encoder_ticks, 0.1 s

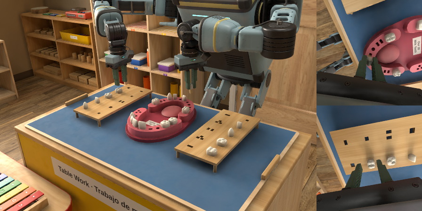R joints 130 56 -110 118 -91 77 -33, 452 -267 102, 0 0 -100, 100 6 0, 38. L joints 117 22 -90 118 87 -90 -25, 388 43 125, -1 1 -100, 86 -51 -1, 14. Torso joints 361. Base. Camera 1342 658 586, -70 -57 -43, -62 79 -5
3529,2690,800,3389,1018,2925,1674,38,3382,2303,1020,3392,3041,1020,1769,14,361,0,0,2048

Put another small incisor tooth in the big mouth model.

3523,2706,797,3380,1006,2925,1684,38,3376,2276,1018,3377,3029,1025,1757,8,361,0,0,2048
